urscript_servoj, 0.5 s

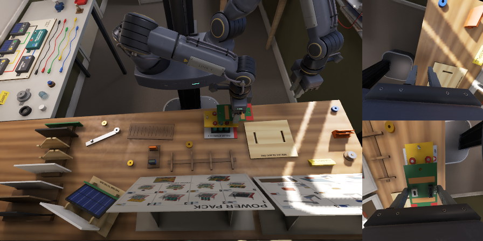R joints -35 67 31 75 -44 68 -9, 372 209 973, 0 0 -100, -100 4 0, 75. L joints 36 10 -5 114 -20 44 -108, 303 450 981, 0 0 -100, 99 17 0, 27. Torso joints 576. Base. Camera 787 77 1659, -49 -10 -87, 0 99 -11
servoj([-0.6128, 1.1721, 0.5407, 1.3015, -0.7707, 1.1921, -0.1559]) # right
rq_move(81) # right
servoj([0.6236, 0.1704, -0.0932, 1.9931, -0.3514, 0.7725, -1.8896]) # left
rq_move(193) # left
set_torso([0.576])
set_base([0.000, 0.000, 0.0000])

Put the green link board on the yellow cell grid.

servoj([-0.5900, 1.1478, 0.5382, 1.3496, -0.7738, 1.1709, -0.1542]) # right
rq_move(104) # right
set_base([0.000, 0.000, 0.0001])
